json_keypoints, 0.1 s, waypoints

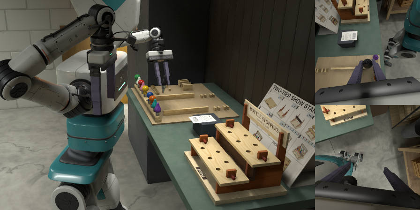R 179 -320 372, 0 0 -100, 0 -100 0, 128. L 252 432 193, 24 -43 -87, -86 -50 1, 34. Base. Camera 504 -1326 786, -15 92 -37, 99 17 2
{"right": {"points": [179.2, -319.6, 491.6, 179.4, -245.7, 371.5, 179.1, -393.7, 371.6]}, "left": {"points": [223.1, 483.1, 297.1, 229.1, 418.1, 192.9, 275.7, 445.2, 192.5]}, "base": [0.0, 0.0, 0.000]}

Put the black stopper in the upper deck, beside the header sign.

{"right": {"points": [180.0, -319.2, 491.1, 180.2, -245.1, 371.1, 179.9, -393.1, 371.1]}, "left": {"points": [283.9, 402.9, 301.1, 304.5, 345.6, 197.2, 322.0, 355.4, 197.2]}, "base": [-0.1, 0.0, 0.000]}
